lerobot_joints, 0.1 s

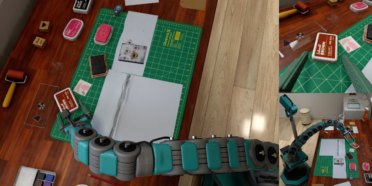R joints -51 16 -8 7 -36 26 -116, 583 577 791, 80 2 -60, 3 -100 0, 80. Torso joints 212. Camera 121 502 1794, 36 -16 -92, -49 -87 -4
{"j1.pos": -51.4, "j2.pos": 16.0, "j3.pos": -7.8, "j4.pos": 7.1, "j5.pos": -36.5, "j6.pos": 25.9, "j7.pos": -115.8, "grip.pos": 100, "t1.pos": 211.7}

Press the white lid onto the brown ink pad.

{"j1.pos": -51.1, "j2.pos": 16.6, "j3.pos": -7.7, "j4.pos": 6.3, "j5.pos": -36.8, "j6.pos": 26.4, "j7.pos": -116.6, "grip.pos": 100, "t1.pos": 211.6}
